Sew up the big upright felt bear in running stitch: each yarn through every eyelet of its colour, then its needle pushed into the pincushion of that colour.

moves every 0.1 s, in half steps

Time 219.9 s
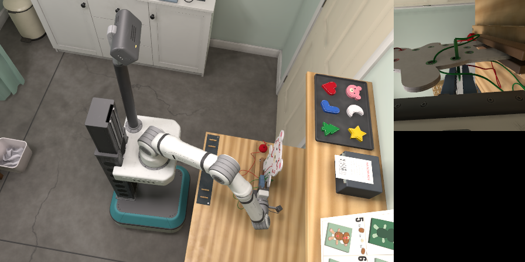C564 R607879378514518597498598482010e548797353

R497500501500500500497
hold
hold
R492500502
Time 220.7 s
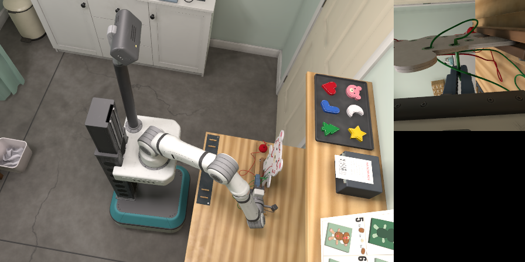C564 R601879379515518597498598482005e546794353

R456494504500500500500
R469480496
R483464486
R493454478
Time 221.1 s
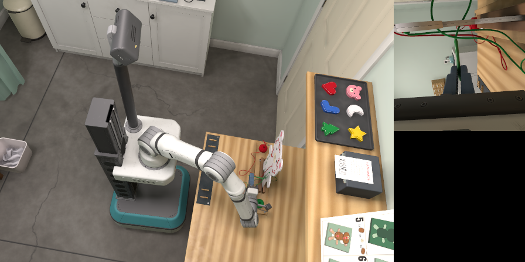C564 R594875378515518597498598482005e542788353

R497456476501500503500
R508466481
R519480486
R530492491
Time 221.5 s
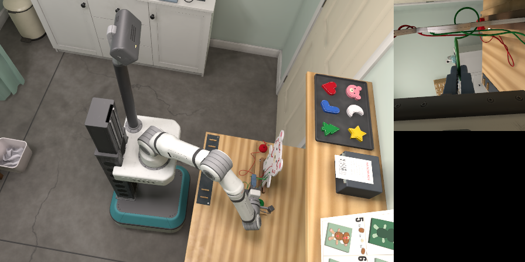C564 R595868374515518597497598482005e539785353

R534498492
R533498493
R533500493
R536500493
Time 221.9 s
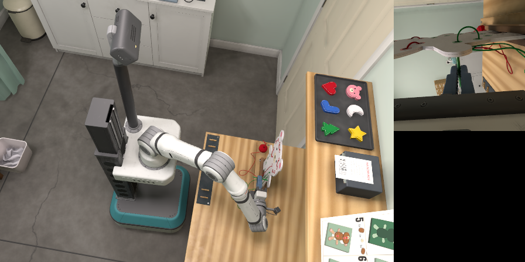C564 R602868373514518597497598483005e542789353

R536500493
R529500496
R522500496
hold
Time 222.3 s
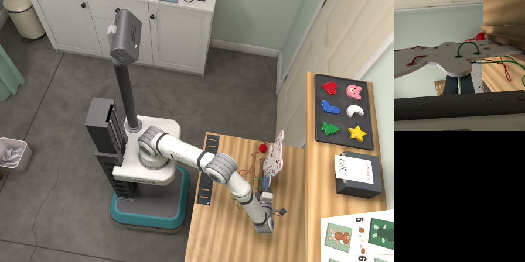C564 R608868372514518597497598483006e545793353

hold
hold
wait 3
R492500502
R479498503501502506500
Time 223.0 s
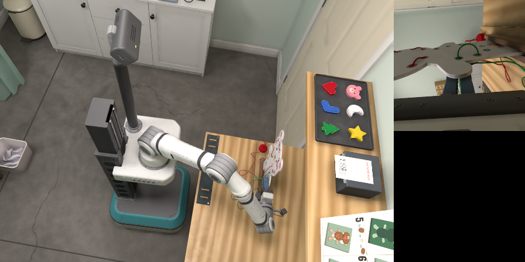C564 R608868372514518597497598483005e545792353

R460498507503506521500
R444496508506510538500
R430494511510514557500
R422492513513518571500
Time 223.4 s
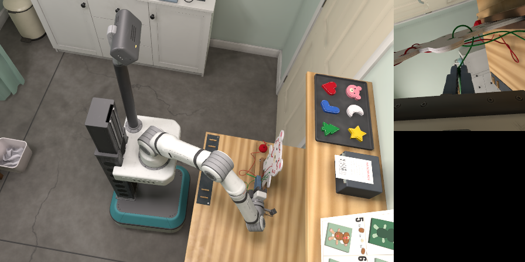C564 R597867373517517597471595488005e539786353

R422492513513518578500
R426494513513518578500
R436496510513518578500
R444496508514518579500
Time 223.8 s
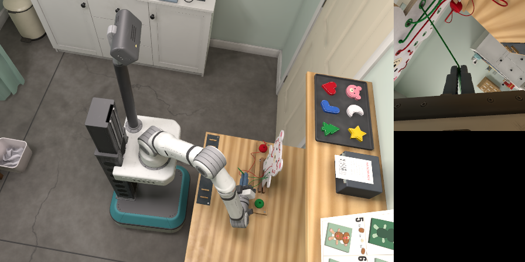C564 R582866376520519596424564504005e531777353

R452496507516518578500
R458498508516518578500
R468502508516520578500
R481506507516520578500
